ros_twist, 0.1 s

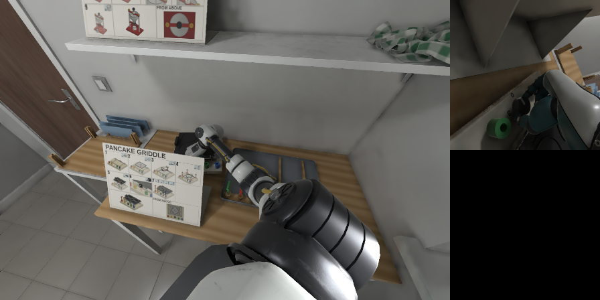R 514 -363 896, 17 -7 -98, 42 91 1, 16, tips 15 25 124, 15 68 125, 6 45 63, -10 43 56, -22 42 51. Base. Head -49 46. Camera 45 -66 1556, 46 -52 -72, -75 -66 0

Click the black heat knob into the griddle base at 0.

twist: {linear: {x: 0.000, y: 0.000, z: 0.000}, angular: {x: 0.00, y: 0.00, z: 0.00}}
gripper: {position: 0.019}
thumb: {thumb_x: -0.001, thumb_y: -0.021, thumb_z: 0.001}
index: {index_x: 0.000, index_y: 0.019, index_z: 0.001}
middle: {middle_x: 0.000, middle_y: 0.000, middle_z: 0.000}
ring: {ring_x: 0.000, ring_y: 0.000, ring_z: 0.000}
little: {little_x: 0.000, little_y: 0.000, little_z: 0.000}
cmd_vel: {linear: {x: 0.000, y: 0.000}, angular: {z: 0.00}}
head: {pan: 0.00, tilt: 0.00}
